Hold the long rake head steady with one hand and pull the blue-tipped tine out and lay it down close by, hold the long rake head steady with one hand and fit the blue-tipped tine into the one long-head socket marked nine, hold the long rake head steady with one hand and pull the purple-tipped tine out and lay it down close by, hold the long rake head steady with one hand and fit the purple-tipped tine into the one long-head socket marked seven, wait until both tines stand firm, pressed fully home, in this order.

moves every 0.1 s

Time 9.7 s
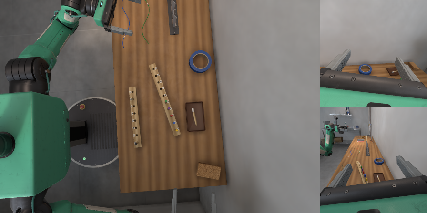C586 R527659190504507600598481497110e464725130 L478657336597507478478500403110e379730370

R499499499 L499499499
R499497499 L499496499
R499490499e500491501 L499490499e500491500
R499482499e500482501 L498482500e499483499
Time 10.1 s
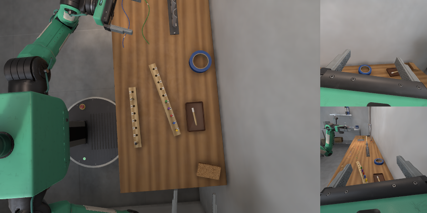C586 R528656190504507600598481497110e464724130 L478654336597507478478500403110e379728370

R498476499e501477500 L498476500e500477501
R498473499e503476500 L498473499e503473504
R499475500e502477500 L499474499e503475503
R499478500e501479500 L499477499e501478501
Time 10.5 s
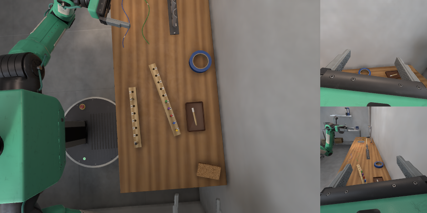C586 R527646190504507600598481497110e465713130 L478643336597507478478500403110e380718371

R499480499e500480501 L499480499e500481499
R499482499e499481501 L499482499e498482498
R499487499e497486501 L499487499e497487496
hold
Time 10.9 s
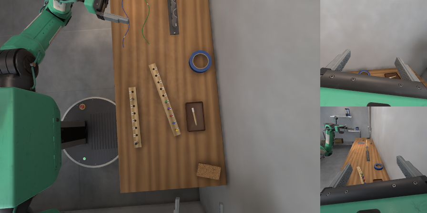C586 R527639190504507600598481497110e464706130 L478637336597507478478500403110e379710370

hold
hold
hold
hold
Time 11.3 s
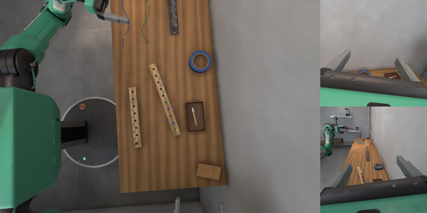C586 R528639190504507600598481497110e464706130 L478637336597507478478500403110e379710370

R496505504499502501460 L500505494501502501460
R495512509498506502460 L503513487503505503460
R493522516497510504460 L508523478505509505460
R490531522496513506460 L511531471506512507470
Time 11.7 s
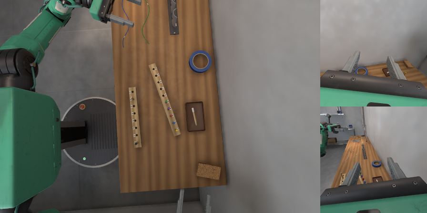C586 R525647195515511598598486487055e460710129 L481645329594514469468503405056e378710370

R489537526495515507460e475527499 L513537467507513508500
R489538526494516506476e475526501 L513540465508514509500
R488539527494517507500e475524502 L513541465508515509500
R488539527495517507500e477522504 L513540465508515509500
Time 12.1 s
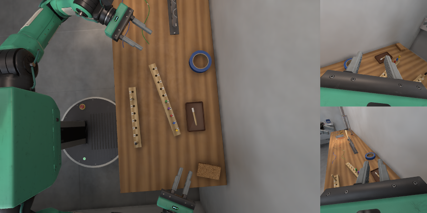C586 R521664207537522590593494464021e449722129 L488663314583530452448508415054e379706372

R488539526495516507500e479521509 L513540465508515509500
R488539526494516507500e481520514 L513540466508515509500
R487539526494517507500e482519519 L513541466508515509500e530496499
R487539526494517507500e482520524 L512540466508515509500e535504493
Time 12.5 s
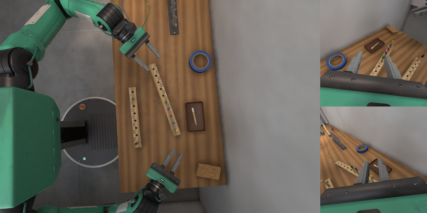C586 R516682219555535576581499442021e440731135 L494681299565547440429509430054e388701375

R488540525494517507500e483520529 L512540466508515509500e539508488
R488539524494516507500e482519532 L512539467508514509500
R488534521495515506500 L511535470507513508500
R489529519496514506500e490509522 L510530473506512507500
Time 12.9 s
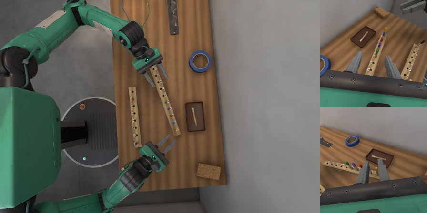C586 R511698230567546558566501424021e432739148 L500698285545560434415506447054e404705369

R490523519496511505500e519486480 L507525477505510506500
R492515514497507503500e547458443 L505517484504506504500
R495511506498504502500e558438434 L503511490503504502500
R495509504499502502500e559425444 L502508492502503501500
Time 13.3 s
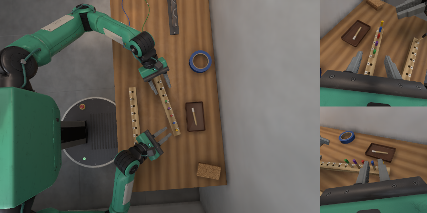C586 R508705236571551549557500418021e447725132 L502705279535566434410504456054e413708363

R496510503499503503500e557417457 L501507493502503502500
R496510503499503503500e551415474 L501507493502503502500
R498510501498503503500e541423488 L502507493502503502500
R498509501498504503500e532436501 L502508493502503502500
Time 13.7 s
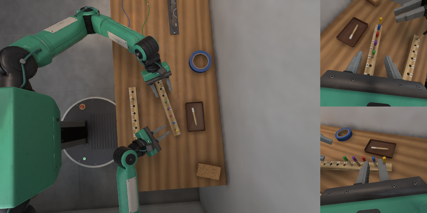C586 R507709238572554544552500415021e468691120 L503709276530569434408502461054e416709361

R497509502498504503500e525451509 L502508492502504502500
R496511505498505503500e518473516 L503511490502504502500
R496511506498505503500e512489517 L503511490502504502500
R497505503
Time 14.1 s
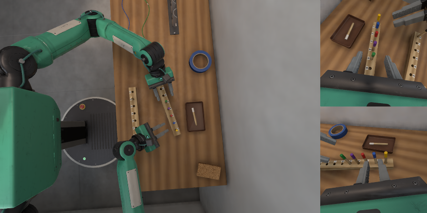C586 R506714240573557538546500411021e476678126 L505714272524572434406500466054e421710357

L499500498
R498499499
hold
hold
hold
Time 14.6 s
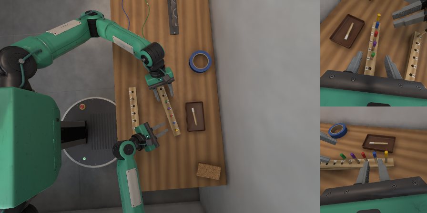C586 R506714240573557538546500411021e476678127 L505714272524572434406500466054e421710357

L499498499
R498498499
hold
hold
hold
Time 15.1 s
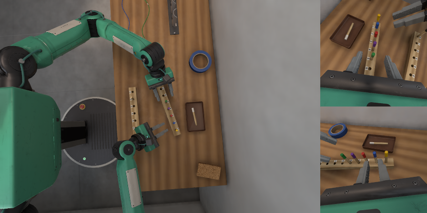C586 R505714240573557538546500411021e476678127 L505713272524572434406500466054e421710357

R503504501e503493502 L502506491
R506508502e506485505 L504515484
R509511503e510474509 L504524484
R511513504e513464513 L503530488
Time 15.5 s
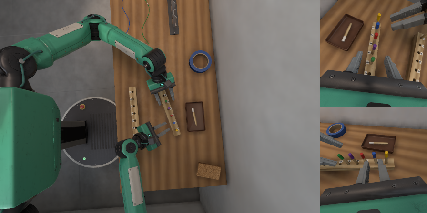C586 R508717241573557538546500411021e479671129 L506720267524572434406500466054e422713354

R511513505e514457518 L501534494
R511512505e513455522 L499535499
R510511504e510461523 L499529500
R510509504 L499521499
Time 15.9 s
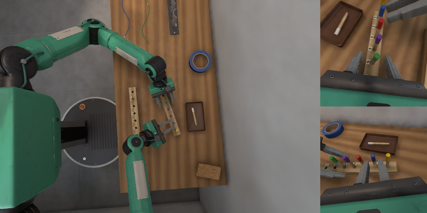C586 R513723243573557538546500411021e484654138 L507734266524572434406500466054e418718351

R508508504500500501500e506468527 L499512499
R506507502e506459529 L499506499
R505501501e502474521
R501500500e501489509
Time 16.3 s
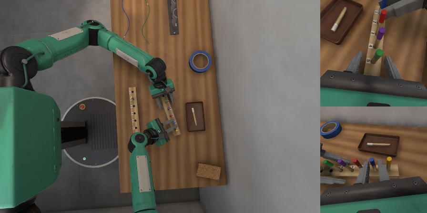C586 R517726245573557538546500411021e486642147 L507738266524572434406500466054e417719351

Re500496504
R499499499
hold
R499498500500500500479 L500498500500501500460
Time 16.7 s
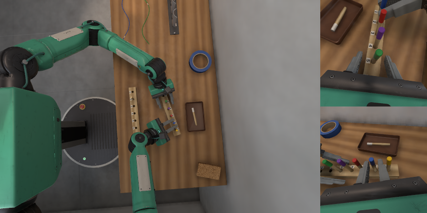C586 R517726245573557538546500411021e486640148 L507738266524572434406500466054e417720351

L499499500500501500460
L499499499500500500460
L499499499500500500490
L499499499500500500490
L499499499500500500490
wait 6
R498499499
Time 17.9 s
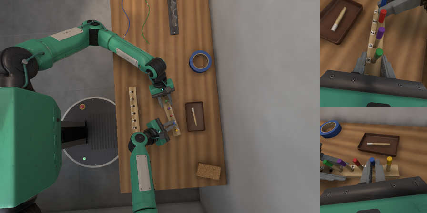C586 R517726245573557538546500411008e486640148 L507738266523572434406500467034e417719351

Re500497504 L498499498
hold
L499499499
R499499500500500500500
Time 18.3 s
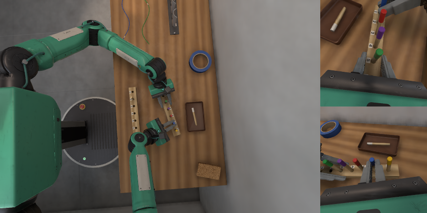C586 R517726245573557538546500411008e486639149 L507738266523572434406500467034e417720351

hold
L499502499
R499498499 L499505499
R499495499 L499507499
R499491499 L499510499
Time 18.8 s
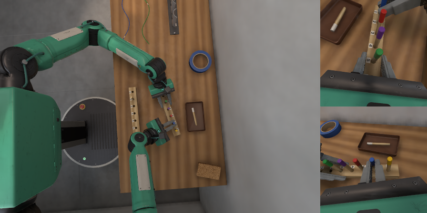C586 R517726245573558538546500411008e486639149 L507738266523571434406500467035e417720351

R499486499
R499481500
R499477500e498483497
R499478500e497483499
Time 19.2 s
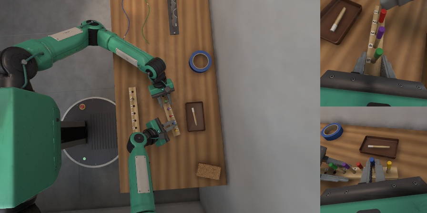C586 R516719245573557538546500411008e485635148 L506738266523571433406500467034e417719351

R500489499
hold
hold
hold
hold
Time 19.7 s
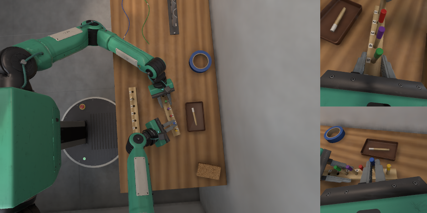C586 R516717245573557538546500411008e485632148 L506738266523571433406500467034e417719351

hold
R501500500
hold
R501500500
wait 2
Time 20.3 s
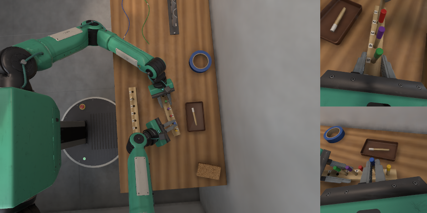C586 R517717245573557538546500411008e485632148 L506738266523571433406500467034e417719351

hold
R499499498500501502500 L500510499
R498498496501503504500
R497498493501505508500 L500509499
R495500491501507511500 L500508499
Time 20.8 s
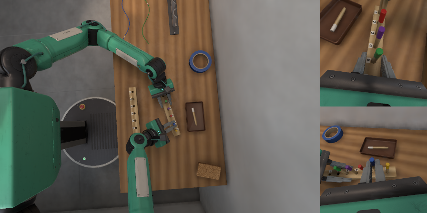C586 R516717243570562535543504410008e484631146 L506738266523571433406500467034e417719351

R494501489501508514500e497489495 L500506499
R494502488501509515500e497489495 L500504499
R493502487502510515500e496489494 L500503499
R492502487502510516500e496492493
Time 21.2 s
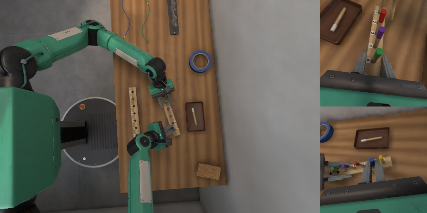C586 R513718238560575528528513405008e483627144 L507738266523571434406500467034e417719351

R492501487501510516500e497495491
R491501487501510515500e497495492
R491502488502509515500e497497492 L499502499
R492501488502509516500e496496490
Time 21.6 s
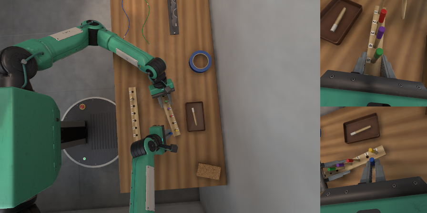C586 R510719233544587523510520403008e481625140 L507738266523571434406500467034e417719351

R492501488502510516500
R491501488502510516500
R491501488501510515500
R491501489501509515500
